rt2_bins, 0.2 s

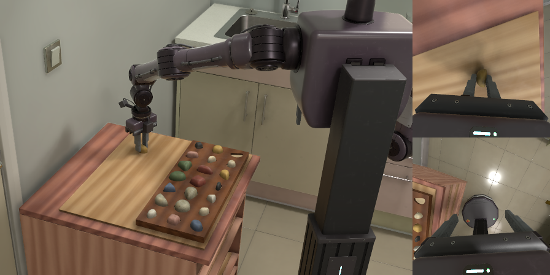R 373 -44 983, 0 0 -100, 0 -100 0, 110. L 459 555 830, 0 0 -100, 68 -74 0, 23. Base. Camera -1308 551 1915, 85 -11 -51, -10 -99 5

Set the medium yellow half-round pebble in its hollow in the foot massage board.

0 128 128 128 128 128 128 0 128 127 142 128 128 128 215 128 128 128
